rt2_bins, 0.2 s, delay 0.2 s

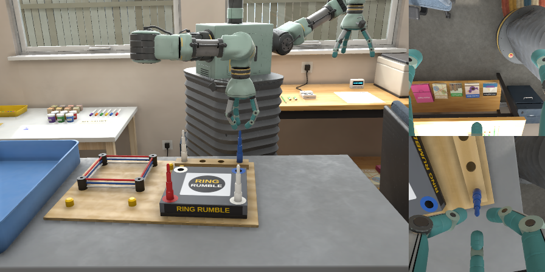R 406 -193 162, 0 0 -100, -24 97 0, 30, tips 0 -23 147, 20 11 147, -20 12 147. L 299 394 328, 0 -1 -100, 0 -100 1, 142, tips 0 82 147, 71 -41 147, -71 -41 147. Base. Camera 1346 -809 528, -83 43 -34, 47 88 -2

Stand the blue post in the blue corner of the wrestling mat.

0 127 128 109 128 128 128 201 128 128 128 128 128 128 128 128 128 128 128 128 128 128 128 0 128 128 128 128 128 128 128 128 128 128 128 128
